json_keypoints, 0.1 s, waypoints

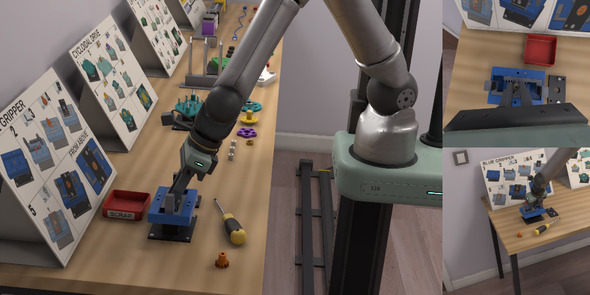R 337 -466 82, 7 -42 -90, -98 -18 0, 14. Camera 1626 -270 765, -91 -7 -40, -10 99 4
{"arm": {"points": [328.1, -414.6, 190.6, 353.3, -462.6, 82.2, 320.2, -468.5, 82.3]}}

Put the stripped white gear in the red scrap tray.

{"arm": {"points": [328.6, -419.5, 205.5, 347.1, -468.8, 97.2, 327.4, -472.2, 97.3]}}
